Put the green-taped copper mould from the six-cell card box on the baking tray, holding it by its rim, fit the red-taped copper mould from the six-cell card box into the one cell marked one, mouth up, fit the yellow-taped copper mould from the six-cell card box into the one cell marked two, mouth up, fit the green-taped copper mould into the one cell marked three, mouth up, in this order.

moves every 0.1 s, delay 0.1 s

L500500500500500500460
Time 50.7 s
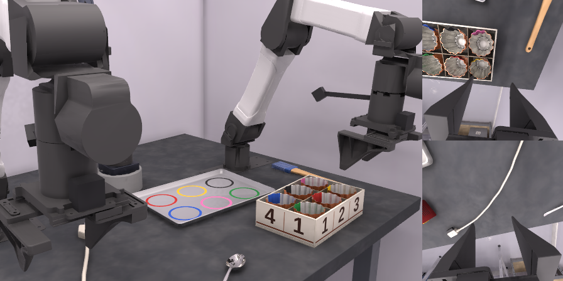C516 R461571372500600502578499563075 L574574464499600499577501564075

L497498497498497500460
L492496492496493500460
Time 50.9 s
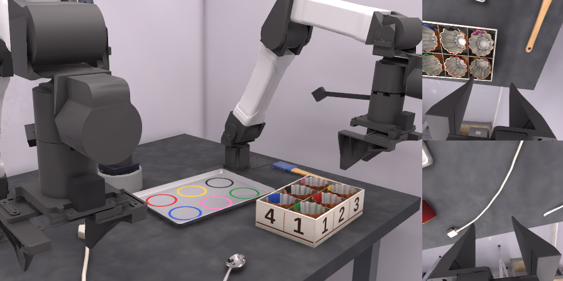C516 R461571372500600502578499563075 L574574464499600499577501564062

L487495486494487500461
L481495481492480500500
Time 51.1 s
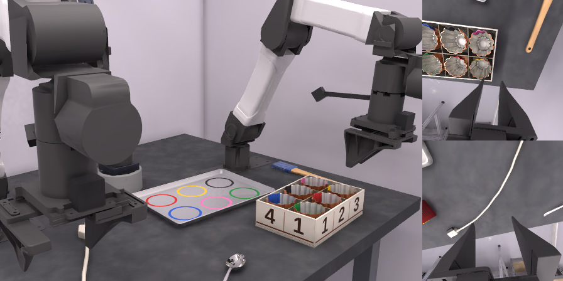C516 R461571372500600502578499563075 L574574464499600499576501564022

L474495476490474501500
L468493472489471501500
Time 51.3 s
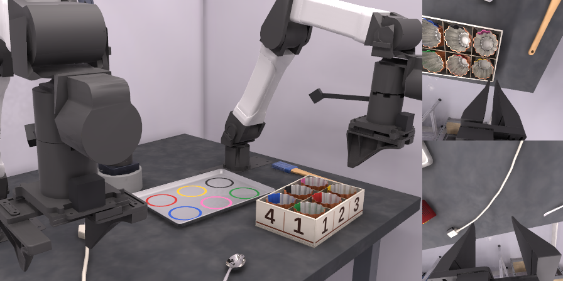C516 R461571372500600502578499563075 L572575463499600498572503570011

L465492469488469501500
L464493468489469501500
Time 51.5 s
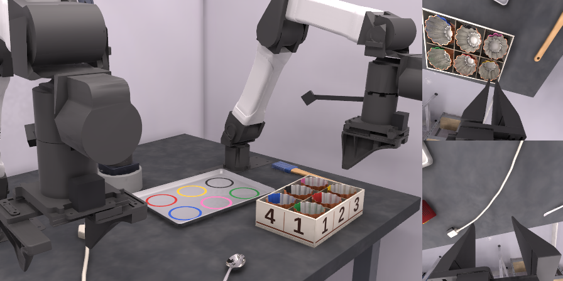C516 R461571372500600502578499563075 L568574460499600495564505577011

L464494467489468501500
L464494467489468502500
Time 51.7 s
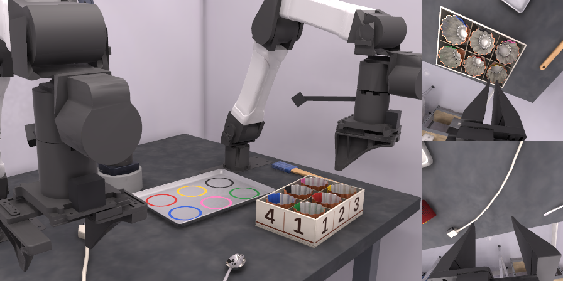C516 R461571372500600502578499563075 L563574456499600490552509585011

L466494467489468501500
L469494466488468499500
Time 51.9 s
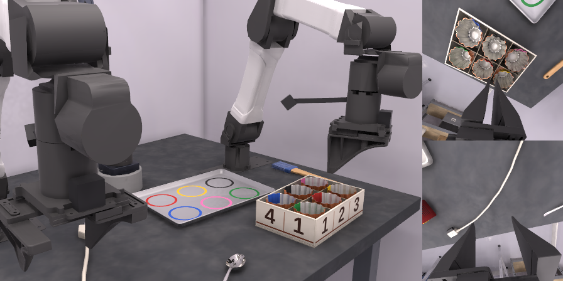C516 R461571372500600502578499563075 L558574453500599488542511590011

L472498468488469499500
L474504471489471499500
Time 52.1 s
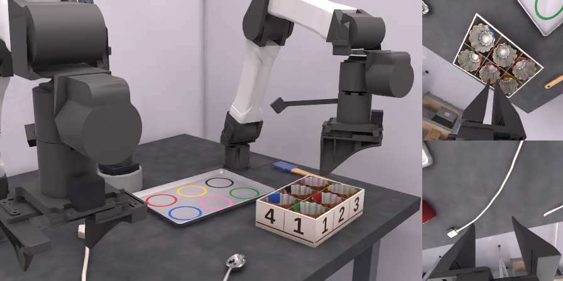C516 R461571372500600502578499563075 L553574449501599484531515594011

L478511477491475499500
L483517484493479499500
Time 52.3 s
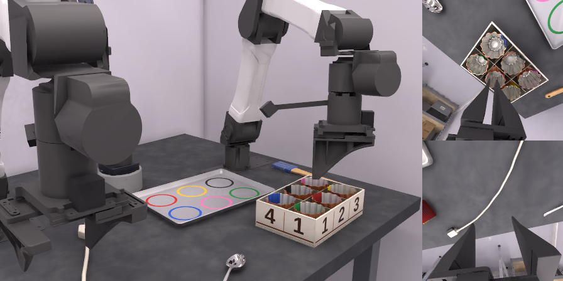C516 R461571372500600502578499563075 L549575447503598481521518596011

L488518488495484499500
L494514492
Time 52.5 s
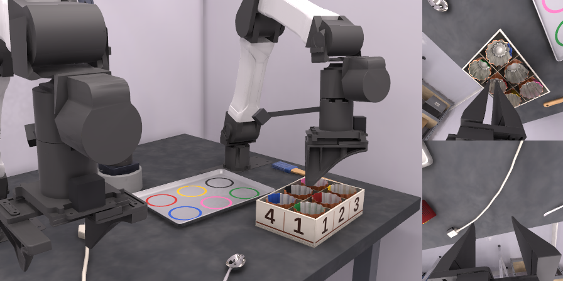C516 R461571372500600502578499563075 L547577446503598481516518597011

L498508493
hold
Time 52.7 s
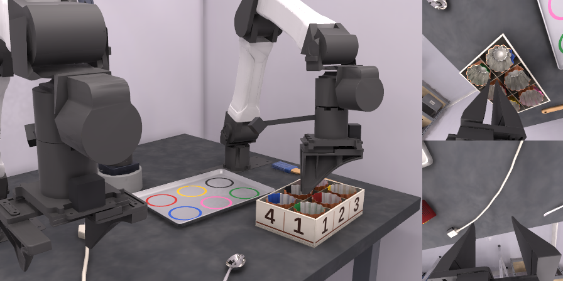C516 R461571372500600502578499563075 L546580445504598481511518598011

L502498494496497498500
hold
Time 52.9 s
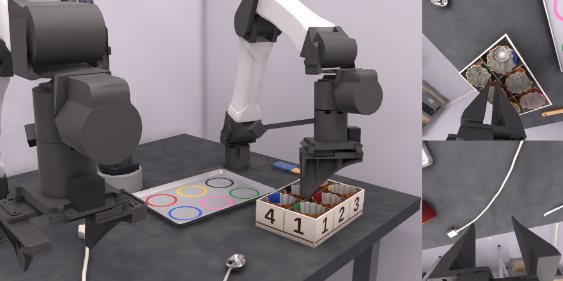C516 R461571372500600502578499563075 L546581445504598480509519598011

hold
L499500496498500500500
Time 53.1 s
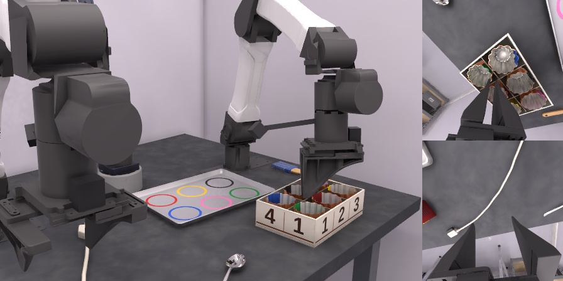C516 R461571372500600502578499563075 L546581444505598480508520598011

L498507492498500502500
L497511491499501504500
L496513491
L496514491
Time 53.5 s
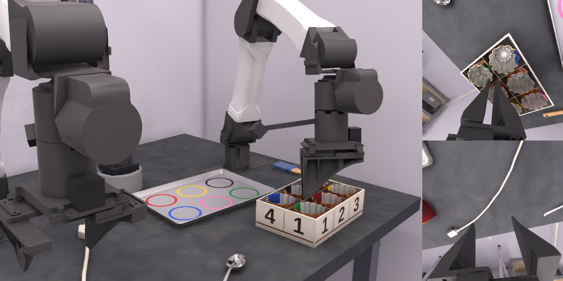C516 R461571372500600502578499563075 L546582444504598479508520598011

L496514492500501504500
L496512493500500504500
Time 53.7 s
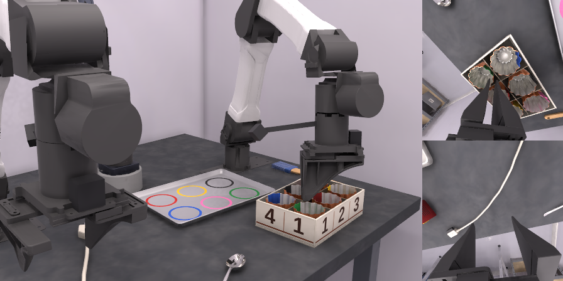C516 R461571372500600502578499563075 L546584443502598480508520598011

L496513494501500504500
L496513495
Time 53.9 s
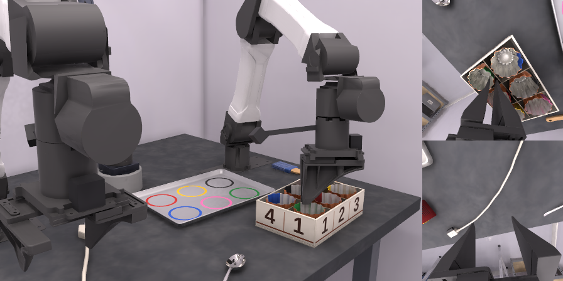C516 R461571372500600502578499563075 L546584443502598480508520598011

hold
hold
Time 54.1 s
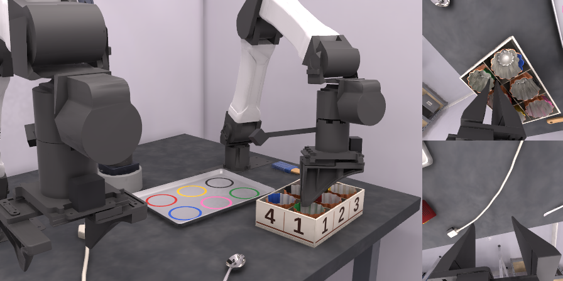C516 R461571372500600502578499563075 L545586443500598481508519598011

hold
L498505496500500502489
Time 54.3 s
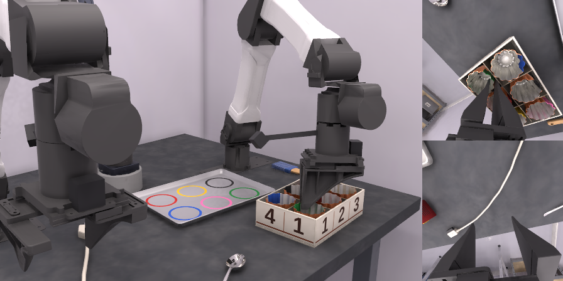C516 R461571372500600502578499563075 L545586443500598481508519598011

hold
hold
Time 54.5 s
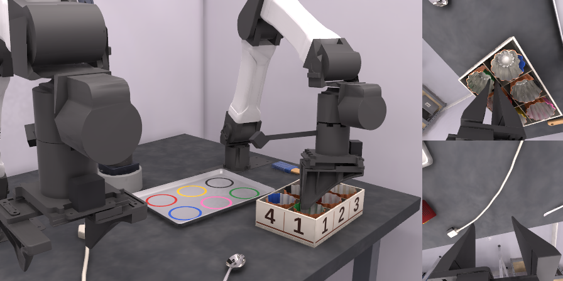C516 R461571372500600502578499563075 L545586443500598481508519598004

hold
hold
hold
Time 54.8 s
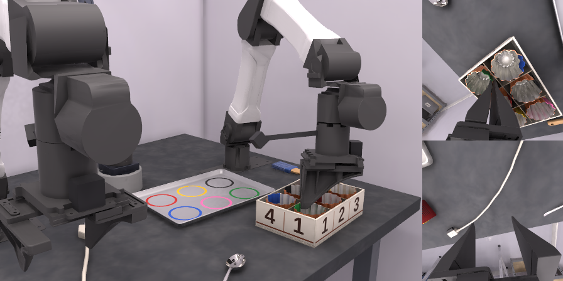C516 R461571372500600502578499563075 L545586443500598481508519598004

L497492501498500501500
L495478504497500500500
L494464506
L494449507
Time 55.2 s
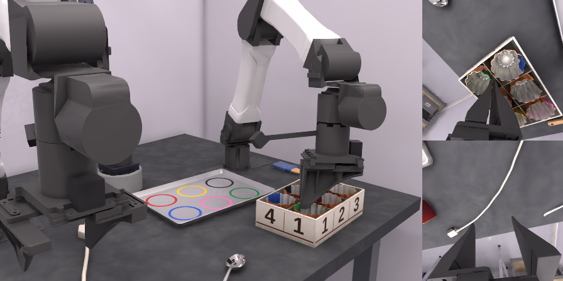C516 R461571372500600502578499563075 L545586443500598481508519598004

L496438504496500500500
L497434500495500499500
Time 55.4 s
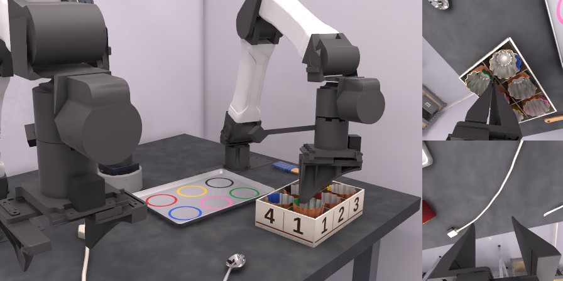C516 R461571372500600502578499563075 L545582444500598481508519598004

L495444506495499498500
L490460519498499498500
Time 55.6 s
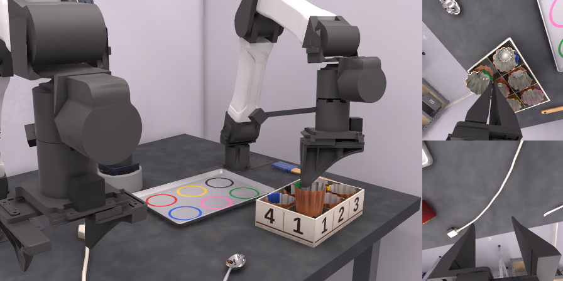C516 R461571372500600502578499563075 L545572442502597477508523597004

L483475534499499499500
L478485546498499498500
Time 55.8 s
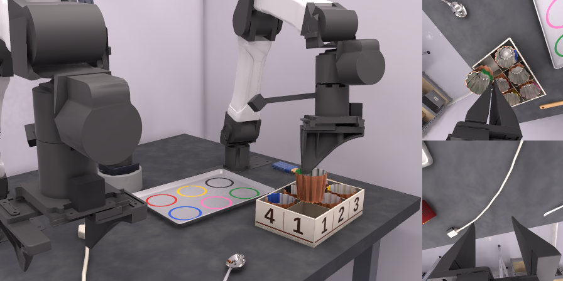C516 R461571372500600502578499563075 L545568444502597476508524597004

L471495561500499499500
L465501572502499500500
